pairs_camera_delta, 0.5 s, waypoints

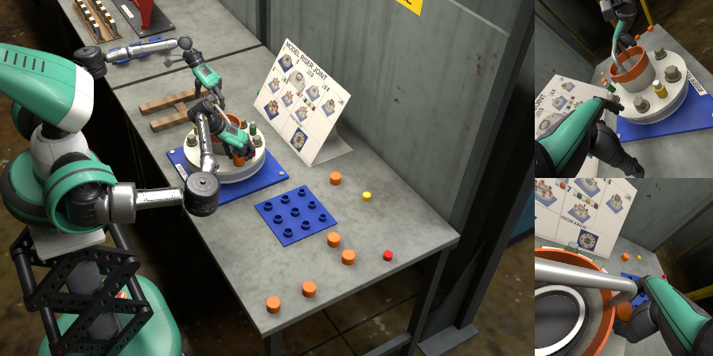R -95 -74 1879, 2 72 70, 100 -1 -2, 34, tips 15 23 124, 23 71 125, 6 73 125, -10 43 56, -22 42 51. L -212 -274 2060, 2 73 68, -74 -44 50, 96, tips 15 12 123, 23 -106 124, 7 -106 125, -10 -40 66, -22 -39 60. Base. Camera 2220, -1 -72 -70

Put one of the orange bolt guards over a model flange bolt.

R: position x=+10 y=+1 z=-27 rotation rx=-0.2 ry=-0.2 rz=-0.2 grip=+16 thumb thumb_x=+0 thumb_y=-9 thumb_z=+0 index index_x=+0 index_y=+9 index_z=+0 middle middle_x=+0 middle_y=+8 middle_z=+0 ring ring_x=+0 ring_y=-1 ring_z=+4 little little_x=+0 little_y=-1 little_z=+3 | L: position x=+0 y=+0 z=+0 thumb thumb_x=+1 thumb_y=+0 thumb_z=+0 index index_x=+0 index_y=+0 index_z=+0 middle middle_x=+0 middle_y=+0 middle_z=+0 ring ring_x=+0 ring_y=+0 ring_z=+0 little little_x=+0 little_y=+0 little_z=+0
